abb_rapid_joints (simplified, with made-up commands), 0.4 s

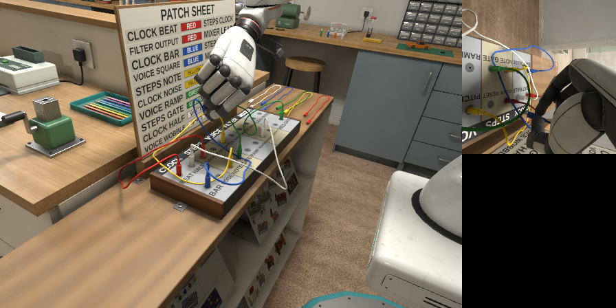R joints 16 21 104 -104 -91 24, 597 39 137, 52 36 -77, -64 76 -8, 0, tips 25 53 155, 27 78 157, 9 64 89, -15 61 79, -31 60 72. Torso joints 459. Base. Camera 234 579 421, 40 -76 -51, -87 -50 6
MoveAbsJ [16.2,20.5,104.5,-104.3,-91.3,24.5], v10, fine, tool0;
g_MoveTo 0.0;
Set_thumb [25.1,53.2,154.7];
Set_index [26.7,77.5,157.0];
Set_middle [9.4,64.0,88.9];
Set_ring [-14.6,61.2,79.3];
Set_little [-31.1,59.7,72.1];
Set_torso [459.1];
Set_base [0.0,0.0,0.0];

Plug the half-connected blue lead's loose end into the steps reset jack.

MoveAbsJ [16.1,26.9,102.6,-104.5,-90.9,24.4], v150, fine, tool0;
Set_thumb [25.2,57.2,152.7];
Set_index [26.8,73.0,155.0];
Set_middle [9.4,64.0,89.7];
Set_ring [-15.0,61.7,79.4];
Set_little [-30.5,59.3,72.4];
